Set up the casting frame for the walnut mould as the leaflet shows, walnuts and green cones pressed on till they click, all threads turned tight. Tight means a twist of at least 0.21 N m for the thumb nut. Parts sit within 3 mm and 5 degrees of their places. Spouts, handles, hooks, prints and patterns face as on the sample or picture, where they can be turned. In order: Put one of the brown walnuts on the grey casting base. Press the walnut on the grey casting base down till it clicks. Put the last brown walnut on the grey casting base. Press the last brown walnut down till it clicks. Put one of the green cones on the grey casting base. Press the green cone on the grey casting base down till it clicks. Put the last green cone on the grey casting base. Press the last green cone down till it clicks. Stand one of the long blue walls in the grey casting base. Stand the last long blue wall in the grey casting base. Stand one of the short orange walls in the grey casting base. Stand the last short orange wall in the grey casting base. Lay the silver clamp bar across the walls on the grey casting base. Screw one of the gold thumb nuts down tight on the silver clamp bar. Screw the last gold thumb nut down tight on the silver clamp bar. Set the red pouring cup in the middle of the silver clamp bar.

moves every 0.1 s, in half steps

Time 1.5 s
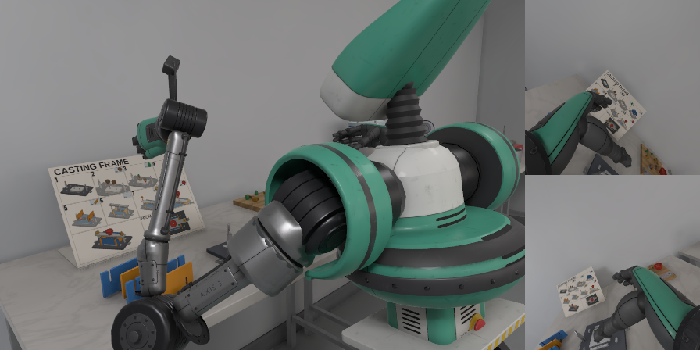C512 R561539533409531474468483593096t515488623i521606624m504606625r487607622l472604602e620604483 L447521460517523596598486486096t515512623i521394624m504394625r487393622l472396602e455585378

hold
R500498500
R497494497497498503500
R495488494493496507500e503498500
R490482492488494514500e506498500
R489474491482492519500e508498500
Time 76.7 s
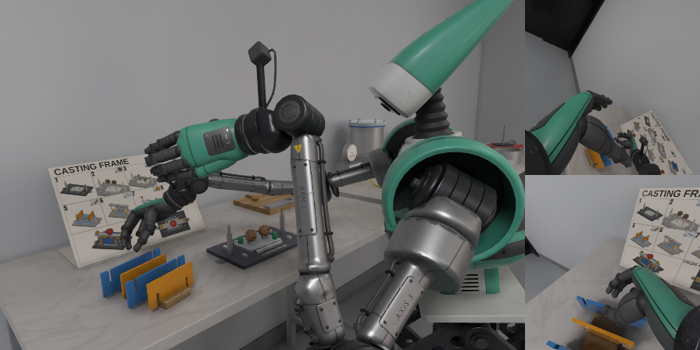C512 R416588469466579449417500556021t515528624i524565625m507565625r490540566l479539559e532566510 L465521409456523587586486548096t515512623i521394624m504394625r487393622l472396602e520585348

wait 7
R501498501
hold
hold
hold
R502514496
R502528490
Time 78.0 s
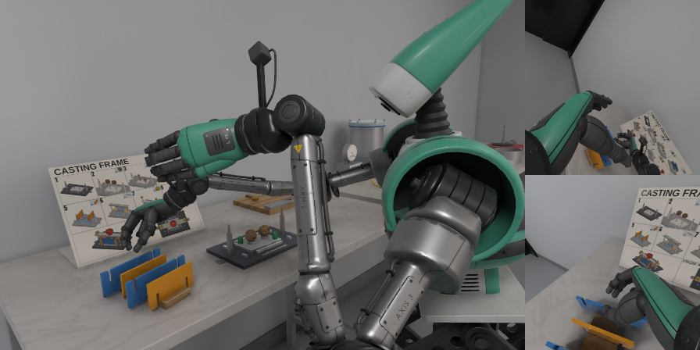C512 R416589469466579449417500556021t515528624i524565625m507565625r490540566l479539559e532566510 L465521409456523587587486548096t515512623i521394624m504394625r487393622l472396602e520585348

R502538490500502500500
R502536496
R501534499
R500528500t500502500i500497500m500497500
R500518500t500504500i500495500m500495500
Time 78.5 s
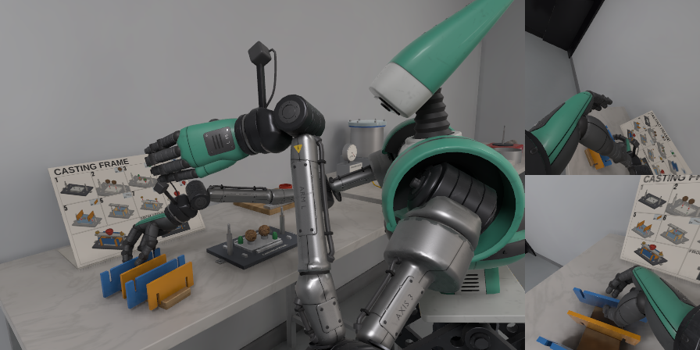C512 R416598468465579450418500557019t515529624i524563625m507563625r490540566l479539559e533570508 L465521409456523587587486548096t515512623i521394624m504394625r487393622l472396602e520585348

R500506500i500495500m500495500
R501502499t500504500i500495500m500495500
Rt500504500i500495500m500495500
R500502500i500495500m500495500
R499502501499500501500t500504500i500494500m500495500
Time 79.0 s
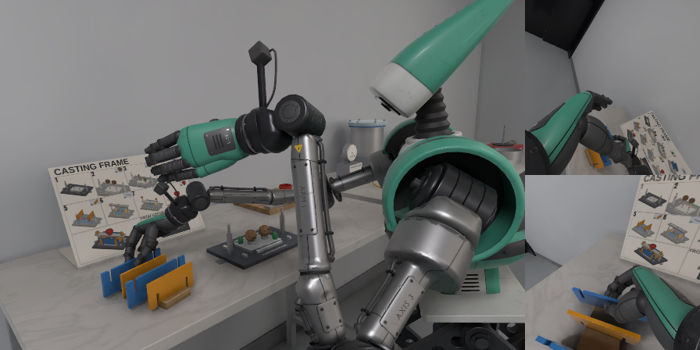C512 R416598468465579450418500557006t515535624i524556626m507556626r490540565l479539559e533570508 L465521409456523587587486548096t515512623i521394624m504394625r487393622l472396602e520585348

Rt500504500i500494500m500495500
Rt500504500i500498499m500500499
R501504499500500500500t500504499i499497499m499498499
Rt501510496i498496497m499495497r500501498l500500498
Rt501515494i497492497m499492496r500500497
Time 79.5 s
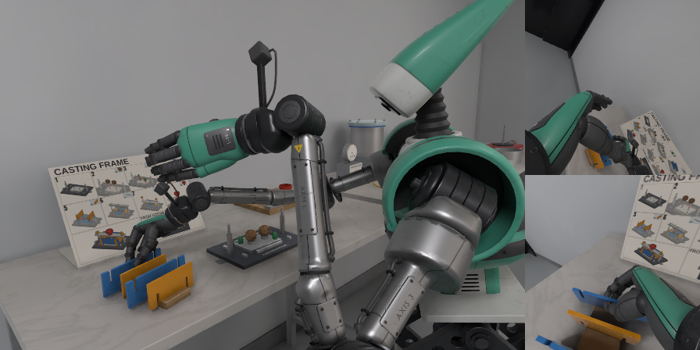C512 R416598468465579450418499557002t515536624i524553625m506554625r490540564l479539558e533571508 L465521409456523587587486548096t515512623i521394624m504394625r487393622l472396602e520585348

Rr500500497l501500497
Rt501515495r500500497
R501490501r500500497l501501498
R501470501i499492497l500500498
R505448506t501512496i499493498m500494498r500500497l500500498
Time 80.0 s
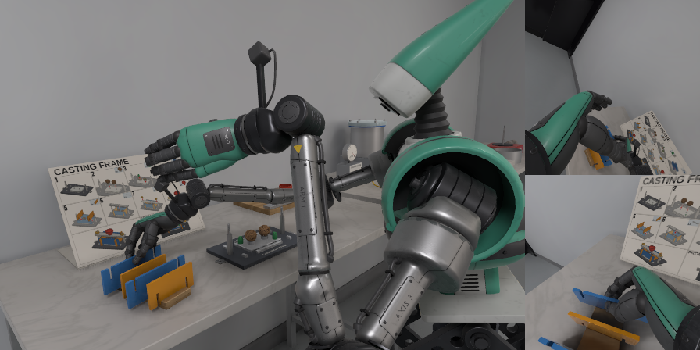C512 R416595468465579450418499557001t515537624i524553625m506553625r490540560l479540555e533570509 L465521409456523587587486548096t515512623i521394624m504394625r487393622l472396602e520585348

R518432516500502500500t501510497i499495498m500495498l500500498e503482530
R539434535500504500500i499494498r500501497l500501498e516494553
R562446554500506500500t501513496m499494497l500501498e533512575
R580462568499506499500t502514495i498493497m499493497e548524586
R588468574499506499500t502515494m499493496r500501499l500501498e556524586
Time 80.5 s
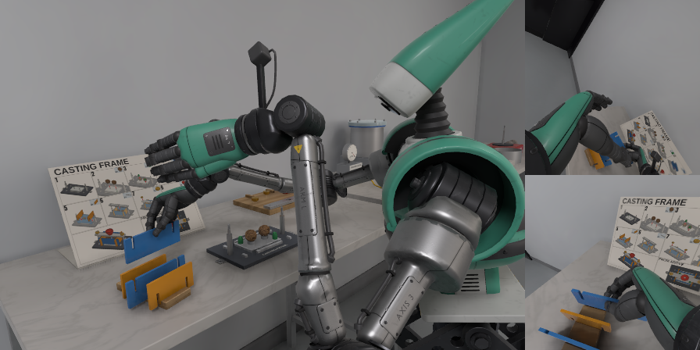C512 R429581479462579451420499560001t515537624i524553626m506553625r490541557l478541552e539571523 L465521409456523587587486548096t515512623i521394624m504394625r487393622l472396602e520585348

R590470575499508499500e561520582
R590476575499508499500r500501499l500501499e565516578
R590484575499508499500e573512575
R591488577499506499500
R592496578499508499500t501514495i499492497m500493497r499502499
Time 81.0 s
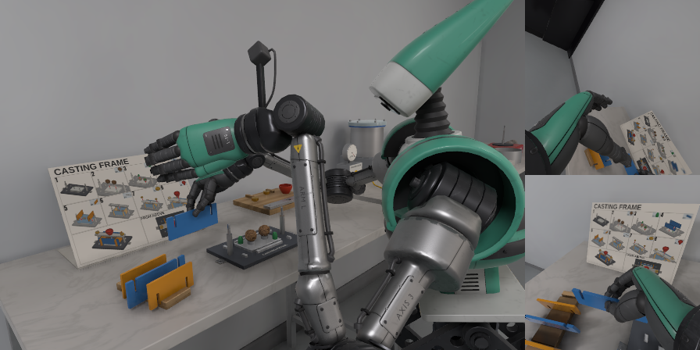C512 R452576498459578453425500566001t515537624i523553625m506553625r490542556l478542551e556575542 L465521409456523587587486548096t515512623i521394624m504394625r487393622l472396602e521585348

R592504578499508499500
R591510577499508499500
R589514578499508499500
R589520578499508499500e618472556
R588524577497508497500
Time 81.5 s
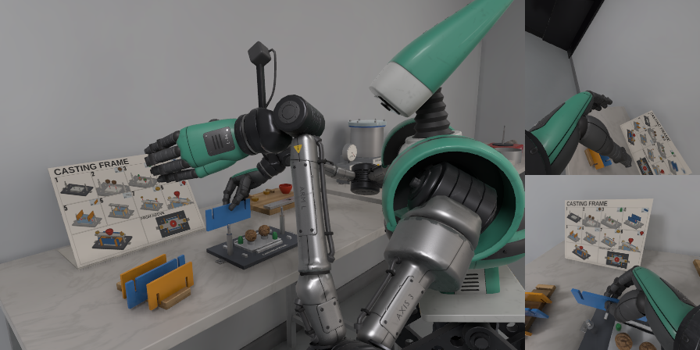C512 R474580518455578456430501572001t515537624i524553625m507553625r489543556l478542551e582573556 L465521409456523587587486548096t515512623i521394624m504394625r487393622l472396602e521585348

R579534566499506499500
R560546548499504499500
R537554529t501512496i498494498m499494497
R518548514t501510497i498495498m499495498
R505534506
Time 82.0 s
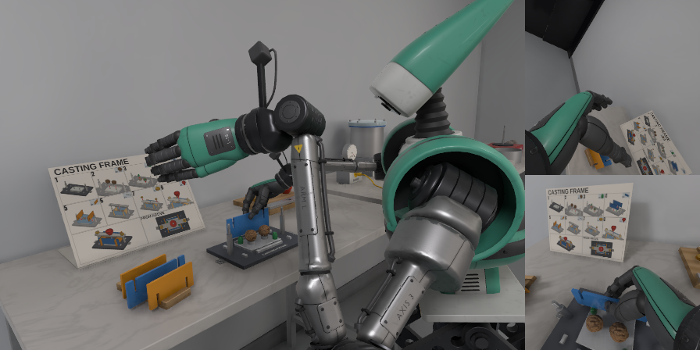C512 R485591527455578456432502573002t515537624i524553625m506554626r489543556l478542551e603564562 L465521409456523587587486548096t515512623i521394624m504394625r487393622l472396602e520585348

R501516501
hold
hold
hold
hold
R499500501501502499500
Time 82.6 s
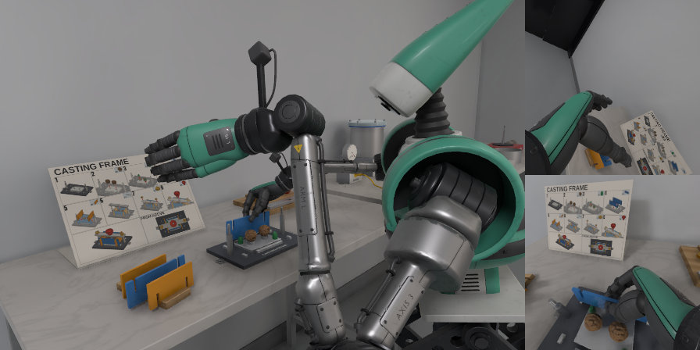C512 R485592527455578457432502573002t515536624i523553625m506553626r489543556l478542551e603565562 L465521409456523587587486548096t515512623i521394624m504394625r487393622l472396602e520585348

R497504503
R497506506503502497500
R497508506503502497500
R497508506503502497500
R497510503
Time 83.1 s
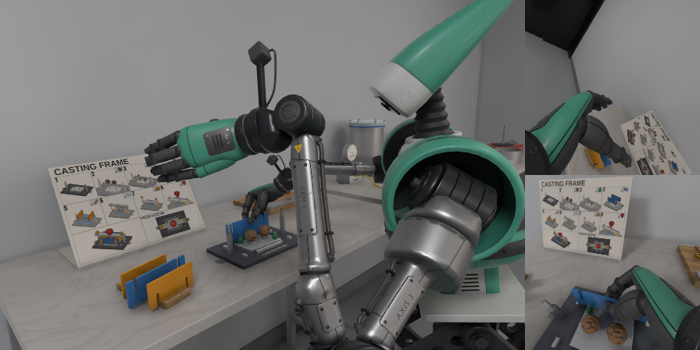C512 R485594528456580459434502575002t515536624i523553625m506553626r489543556l478542551e602566561 L465521409456523587587486548096t515512623i521394624m504394625r487393622l472396602e520585348

R499510501
R500510500
R501510499
R501512499
R501510499t501511496
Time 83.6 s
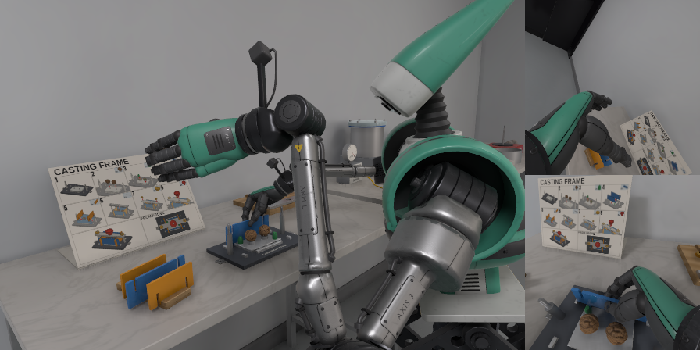C512 R485596528455580459434501575001t515536624i523553625m506553625r489543556l478542551e602567561 L465521409456523587587486548096t515512623i521394624m504394625r487393622l472396602e520585348

R500510500t501513496m499494497
R500498500t501514495i499494498m499493496
R499494501
hold
hold
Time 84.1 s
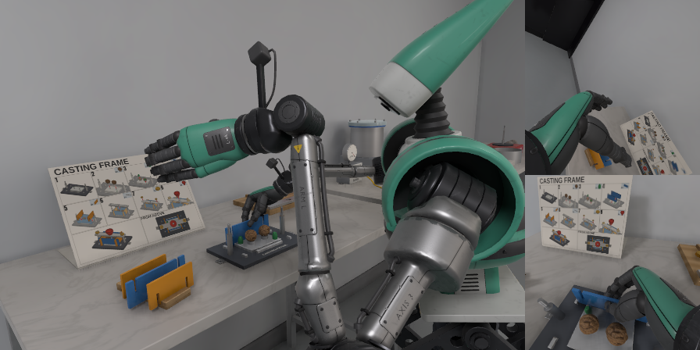C512 R484596529456580459434502575001t515537624i524553626m506553625r489543556l478542551e602567561 L465521409456523587587486548096t515512623i521394624m504394625r487393622l472396602e520585348

hold
R501498499
R500498500t500507498i499497499m500497499
R500498503t501500500i500501500m500499500
Rt500499500m500501500
R501500501t500498500i500502500m500502500
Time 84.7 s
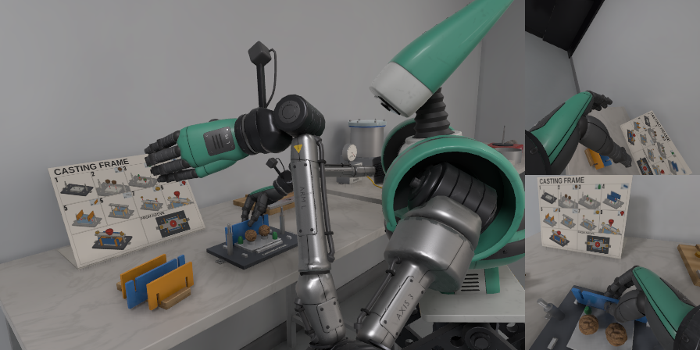C512 R484596529456580459434502575004t515535624i524554626m506554626r489543556l478542551e602567561 L465521409456523587587486548096t515512623i521394624m504394625r487393622l472396602e520585348

R500502500t500498500i500502500
Rt500498500i500503500m500503500
Rt500495500i500508500m500508500r500498504l501499503
Rt500497500r500499503l500499503
Rr500498507l501498506
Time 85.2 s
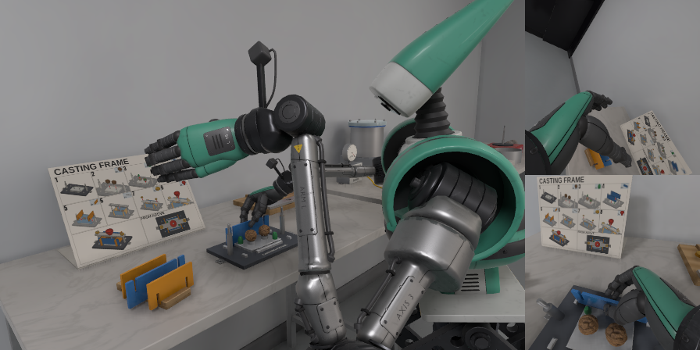C512 R484597529456580459434501575015t515531624i524561626m506561626r490542558l478541553e602567561 L465521409456523587587486548096t515512623i521394624m504394625r487393622l472396602e520585348

Rr500499504l500499504
Rm501501500r500500504l500500503
Rr500500502l500500502
Rr500500502
Rr500500502
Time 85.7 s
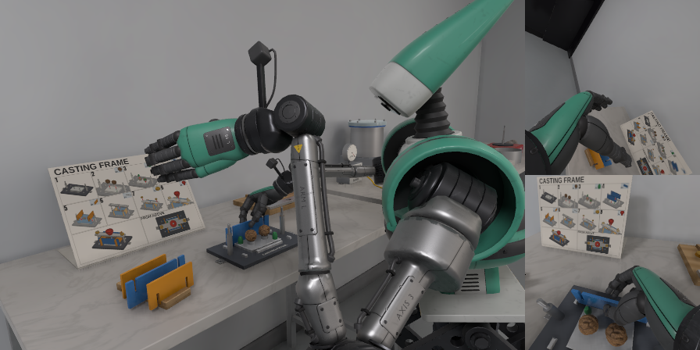C512 R484597529456580459434502575018t515530624i524563626m507564626r490541564l478540558e602567561 L465521409456523587587486548096t515512623i521394624m504394625r487393622l472396602e520585348

Rr500500502l501500501
hold
Rr500499501
R501496499t500498500i500502500m500501500l500499501
R501480499
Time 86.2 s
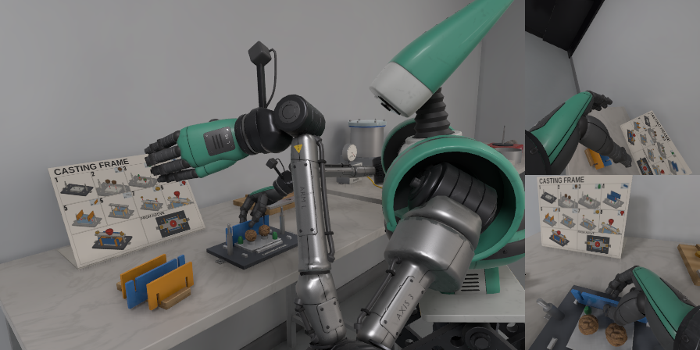C512 R484596529456580459434502575018t515530624i524563626m507564626r490541566l479539559e602567561 L465521409456523587587486548096t515512623i521394624m504394625r487393622l472396602e520585348

R499460499t500499500
R495440494501500499500
R488430484501498499500l501500500
R474438459503496497500
R458454436506494495500
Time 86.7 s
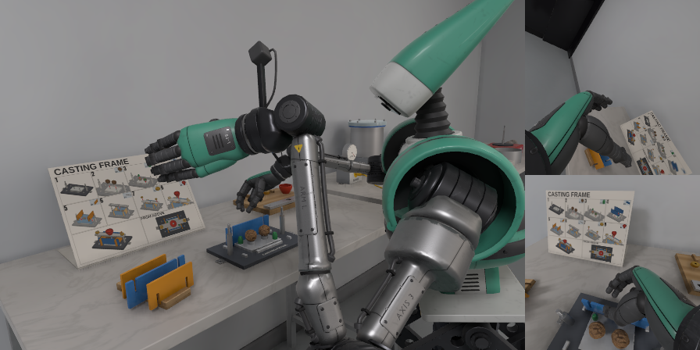C512 R482583525457581460433501574021t515529624i524565626m507565626r490540566l479539560e594568561 L465521409456523587587486548096t515512623i521394624m504394625r487393622l472396602e520585348

R445468418507492493500
R438476410509492495500e382522456
R438484408509492495500
R438488408509492495500
R438494408507490493500
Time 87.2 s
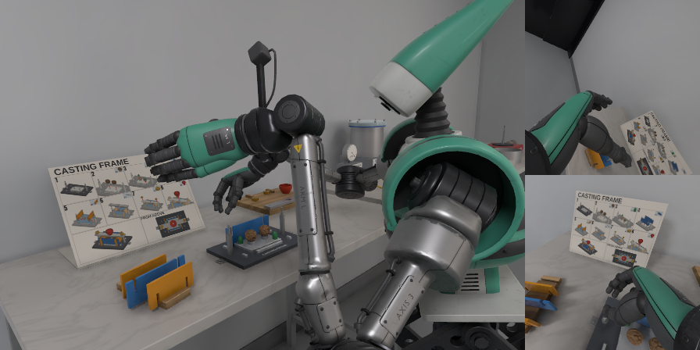C512 R467578503465586463428501569021t515529624i524565626m507565626r490540566l479539560e565574549 L465521409456523587586486548096t515512623i521394624m504394625r487393622l472396602e521585348

R438500408509490495500
R438506408509492495500
R438512408509492495500e424482431
R439518409509492495500
R439522412509492495500
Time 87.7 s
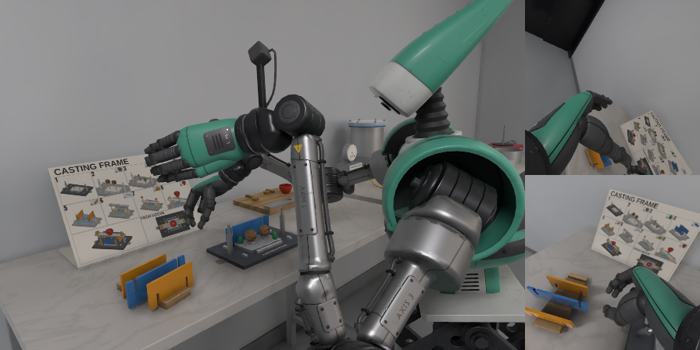C512 R452580480473590467422500563021t515529624i524565626m507565626r490540566l479539560e544571531 L465521409455523587586486548096t515512623i521394624m504394625r487393622l472396602e521585348

R439528412507492496500
R441530413507492496500
R446530419507494496500
R453526430506494497500
R464518449504496499500e477480445
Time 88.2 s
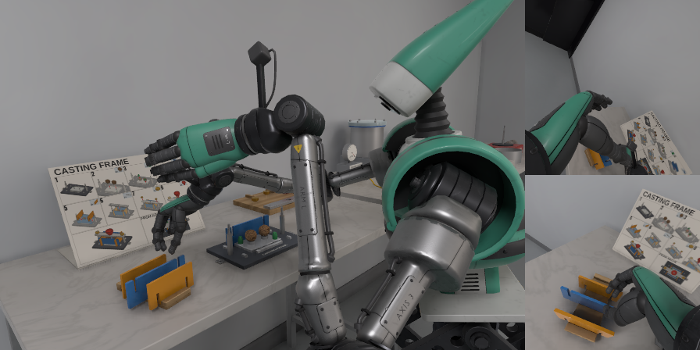C512 R438587459480594472418500558021t515529624i524565626m507565626r490540566l479539560e533567510 L465521409456523587586486548096t515512623i521394624m504394625r487393622l472396602e521585348

R476514468503498500500e485484465
R487506485501498501500
hold
R500498500
hold
hold
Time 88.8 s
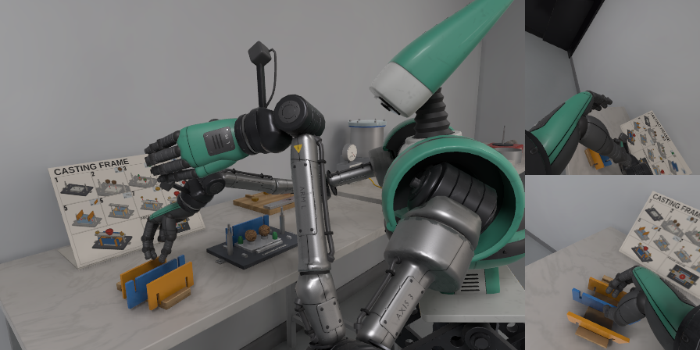C512 R435589455480594473417499556021t515529624i524565626m507565626r490540566l479539560e531565506 L465521409456523587587486548096t515512623i521394624m504394625r487393622l472396602e520585348

hold
R499512501499500499500
R497526500
R497534500499500499500
R499532499497498500500
R500528500
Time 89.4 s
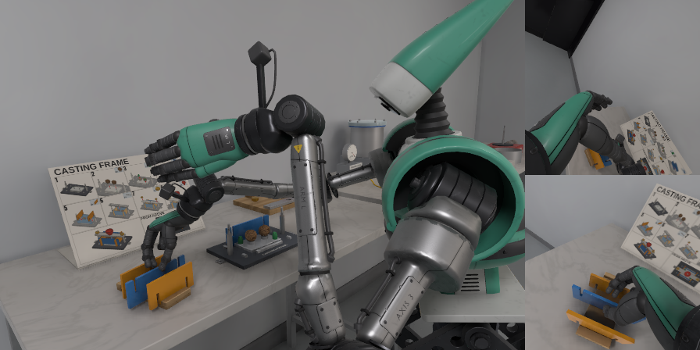C512 R434595454481594472417500556021t515529624i524565626m507565626r490540566l479539560e531567505 L465521409456523587587486548096t515512623i521394624m504394625r487393622l472396602e520585348

R501524501500500500500t500502500i500496500m500496500
R500516500t500504500i500494500m500494500
Rt500504500i500494499
R500502500t500504500i500494499m500494499
Rt500504500i500494500m500494500
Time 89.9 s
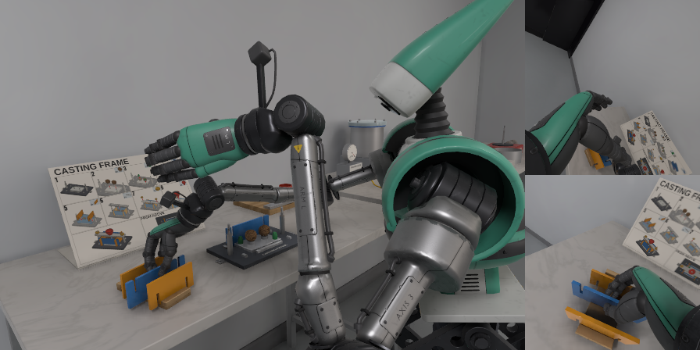C512 R434599454481594472417500556010t515533624i524558625m507558625r490540566l479539560e532569505 L465521409456523587587486548096t515512623i521394624m504394625r487393622l472396602e520585348

Rt500504500i500496500m500494500
Rt500504500i500495500m500495500
Rt500501500m500499499
Rt501506498i499497499m499497498r500500499l500500499
Rt501512496i498496498m499495497r500500497l500500498
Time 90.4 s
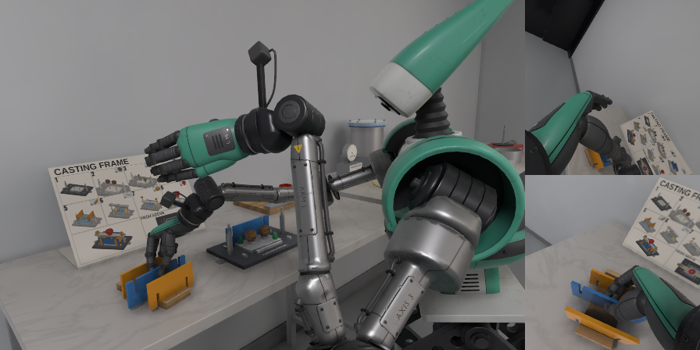C512 R434599455481594472417500556003t515535625i524553626m507554625r490540566l479539559e532569505 L465521409456523587587486548096t515512623i521394624m504394625r487393622l472396602e520585348

Rt502516494i498494497m499493496l501500497
Rr500500497
Ri498493497m499492496r500500497l501501497
hold
R501488499r500500497l500500498
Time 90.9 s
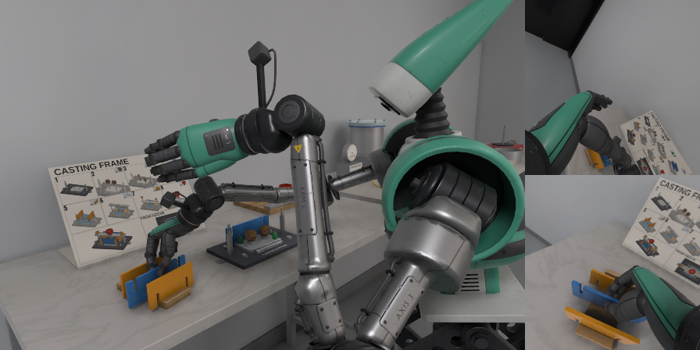C512 R434599455481594472417500556001t515537624i523553625m506553625r490540561l479540555e532569505 L465521409456523587587486548096t515512623i521394624m504394625r487393622l472396602e520585348

R501470499m500492497r500501497l500500498
R507448505
R516434515500502500500t502514495r500501497l500501498
R535436533500504500500
R558446550500506500500e518500565
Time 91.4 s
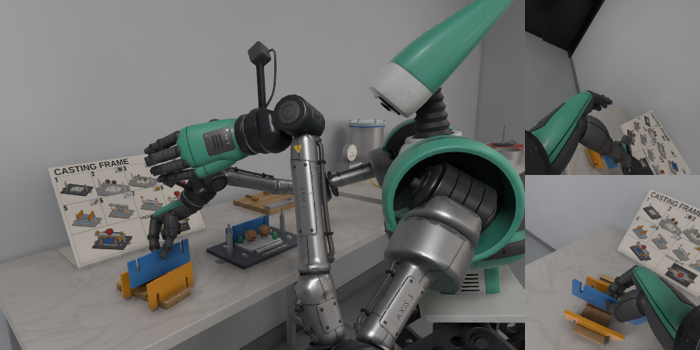C512 R437587457480594472418500557001t515537624i523554625m506553625r490541558l478540552e532566509 L465521409456523587587486548096t515512623i521394624m504394625r487393622l472396602e520585348

R576460566500508500500t501514495r500501499l500501499e530510581
R583468574500508500500e538512584
R584474575500508497500
R587478575500508497500r500501499l500501499
R587484575501508499500
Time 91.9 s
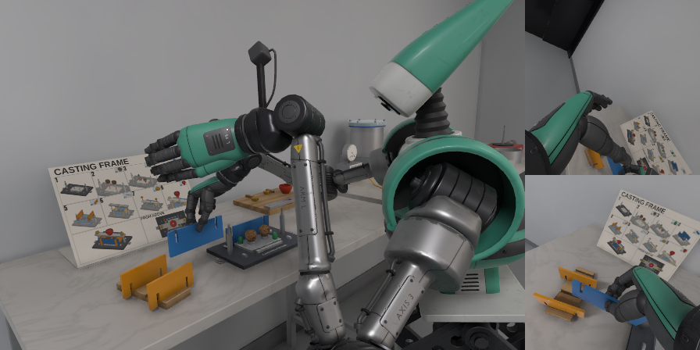C512 R457578475478594473422499563001t515537624i523554625m506553625r490542557l478541551e541569529 L465521409456523587587486548096t515512623i521394624m504394625r487393622l472396602e521585348

R588490577501508499500
R587496578500510497500
R587504578499510499500e576508569
R587512575499508499500
R587516575501508499500
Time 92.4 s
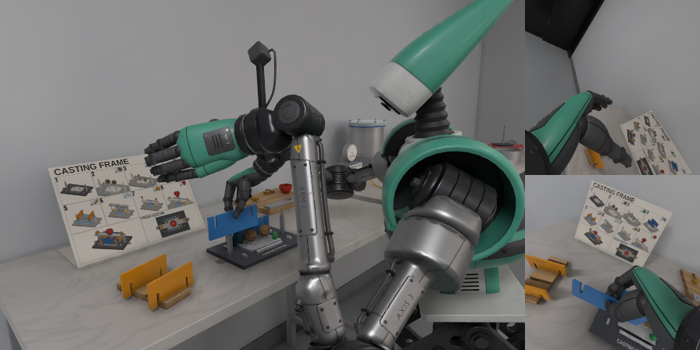C512 R479578494475594475427499568001t515537624i523554625m506553625r490543556l478542551e560572546 L465521409456523587587486548096t515512623i521394624m504394625r487393622l472396602e521585348

R587522575501508499500
R584526575500508497500
R573536563500508497500
R554550548
R533554527500504500500
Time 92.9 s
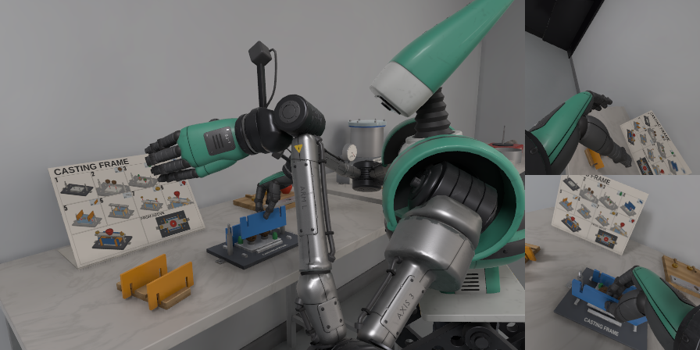C512 R498586510474594477432499573001t515537624i523554625m506553625r490543556l478542551e586571558 L465521409456523587587486548096t515512623i521394624m504394625r487393622l472396602e521585348

R515548514500502500500
R506532503t500514495i499493498
hold
R500502500
hold
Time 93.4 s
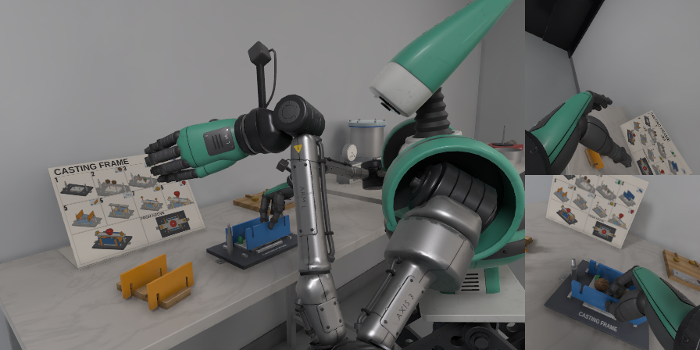C512 R500593512474594477432499573001t515537624i523553625m506553626r490543556l478542551e592571559 L465521409456523587587486548096t515512623i521394624m504394625r487393622l472396602e521585348

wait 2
R499500499501500501500
R497502497506498503500
R497504497507496505500
R497506497507496505500
R499508499506498503500e501496501
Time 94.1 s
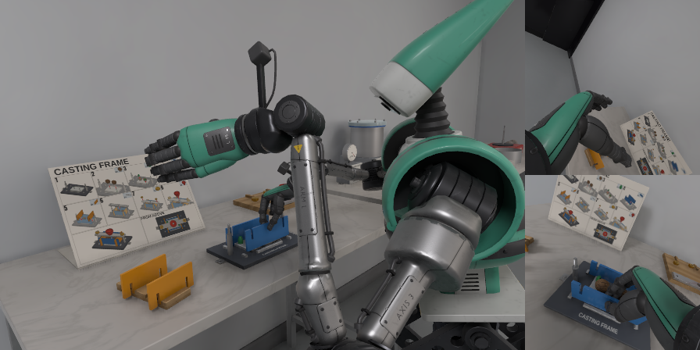C512 R499594512472594481431494572001t515537624i523553625m506553626r490543556l478542551e592571559 L465521409456523587587486548096t515512623i521394624m504394625r487393622l472396602e521585348

R500508500
R500508500
R500510500
R500510500
R500510500
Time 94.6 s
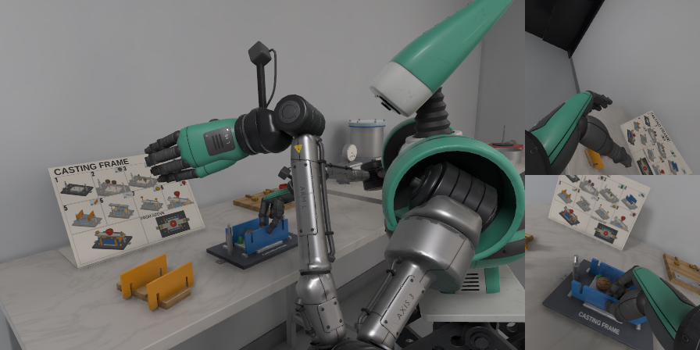C512 R499596512472594482431493572001t515537624i523553626m506553626r490543556l478542551e592571559 L465521409456523587587486548096t515512623i521394624m504394625r487393622l472396602e521585348

R501508501
hold
hold
hold
Rt500510497i499495498m499494497
Rt500503499i500498499m500498499
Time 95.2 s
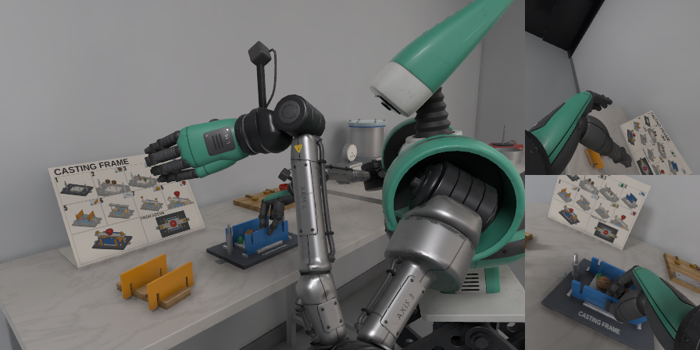C512 R499597512472594482431493572001t515537624i523553626m506553626r490543556l478542551e592571559 L465521409456523587587486548096t515512623i521394624m504394625r487393622l472396602e521585348

R500500500t500499500i500501500m500501500
Rt500499500i500502500
Rt500499500i500502500m500502500
Rt500498500i500503500m500503500
Rt500494500i500507500m500508500r500499501l500499501
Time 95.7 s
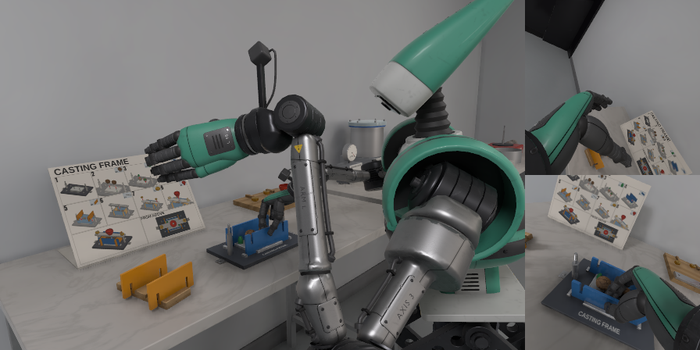C512 R499598512472594482431493572006t515534624i523556625m506555626r490543556l478542551e592571559 L465521409456523587587486548096t515512623i521394624m504394625r487393622l472396602e521585348

Rt500494500i500508500m500509500r500497503
R500500500t500496500i500506500m500506500r500498506l501498505
Rt500501500i500502500m500502500r500499504l501499504
R501488499t501500500i500502500m500502500r500500503l501499506
R501468499r500500502
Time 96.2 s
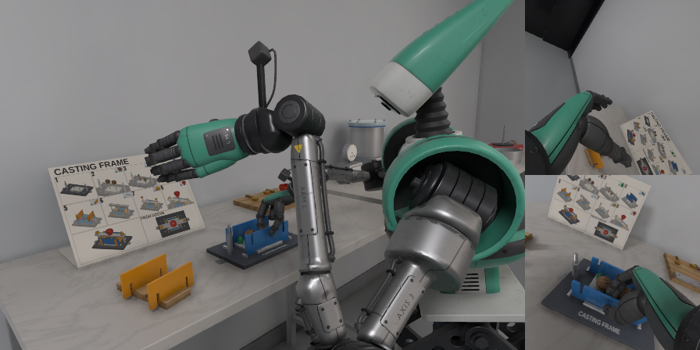C512 R499597512472594482431493572018t515530624i523563625m506563626r490540561l478540556e592571559 L465521409456523587587486548096t515512623i521394624m504394625r487393622l472396602e521585348

R493450493r500500502l500499504
R484444482500498500500t500499500r500500502l500500502
R465450459501496499500r500500502l500500501
R448462436502494496500r500500502
R436472420502492496500r500500502e381518446
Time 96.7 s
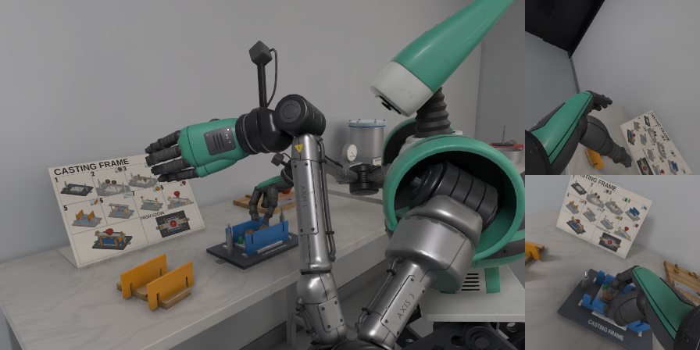C512 R493585505473595482429494570021t515529624i523565625m507565626r490540564l478539559e577574554 L465521409456523587586486548096t515512623i521394624m504394625r487393622l472396602e521585348

R432476416500492497500e388506442
R432480416500492497500e398498438
R432484416500492497500
R431490414500492497500
R431498414500492497500
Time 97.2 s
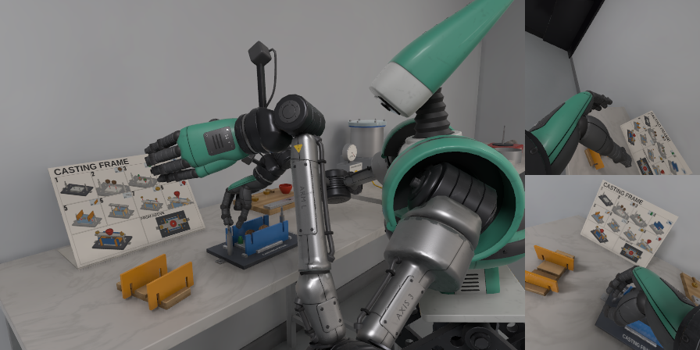C512 R475581483478596480424496565021t515529624i523565625m507565626r490540566l478539559e551574538 L465521409455523587586486548096t515512623i521394624m504394625r487393622l472396602e520585348

R429506416500492497500
R431514417499492499500e445486431
R431520417499492499500e453484430
R432524419500492500500e458484427
R436524423500492500500e464486427
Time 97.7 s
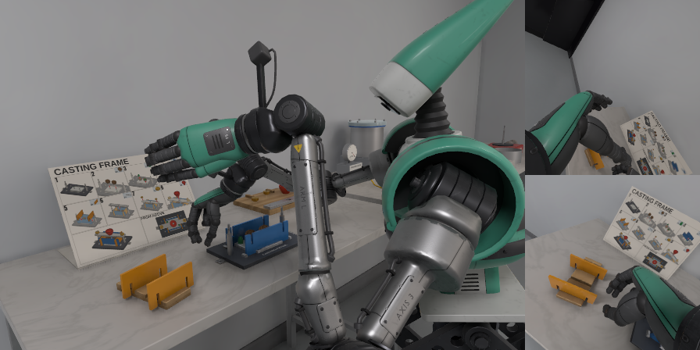C512 R458585462483596479419499559021t515529624i523565625m507565626r490540566l478539559e537570519 L465521409456523587586486548096t515512623i521394624m504394625r487393622l472396602e521585348

R444524432499494499500
R456520448499496499500
R468514464
R483508481499498501500
R493502493
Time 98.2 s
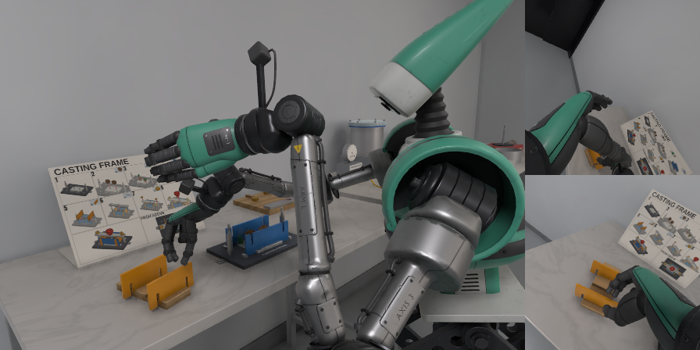C512 R448589449485597479417500556021t515529624i523565625m507565626r490540566l478539559e532568506 L465521409456523587586486548096t515512623i521394624m504394625r487393622l472396602e521585348

hold
hold
hold
R491510502
R481520503
R483530502
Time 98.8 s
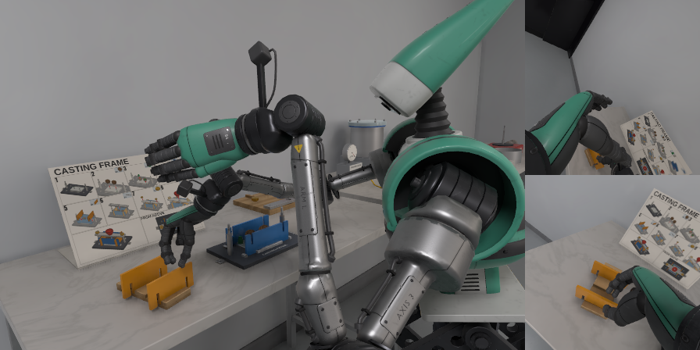C512 R446591450485596478417500556021t515529624i523565625m507565626r490540566l478539559e532568505 L465521409456523587587486548096t515512623i521394624m504394625r487393622l472396602e521585348

R490532501
R497530503
R500524503t500502500i500497500m500496500
R501516501t500504500i500495500m500494500
Ri500495500
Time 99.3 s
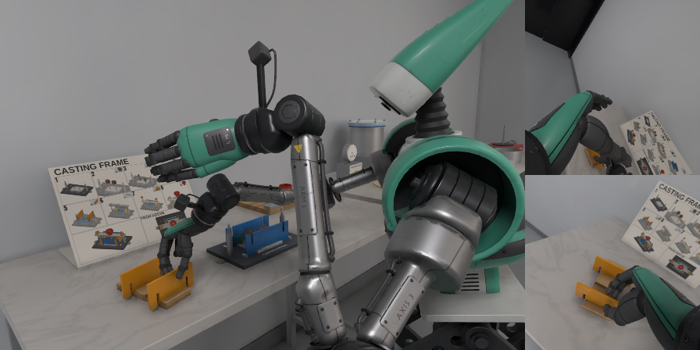C512 R445598450485596478417500556017t515531624i523562625m507562626r490540566l478539559e533571505 L465521409456523587587486548096t515512623i521394624m504394625r487393622l472396602e521585348

R500502500t500504501i500495500m500494500
Rt500503501i500495500m500494500
Rt500504500i500495500m500494500
R500498500t500506500i500494500m500494500
Rt500507500i500494500
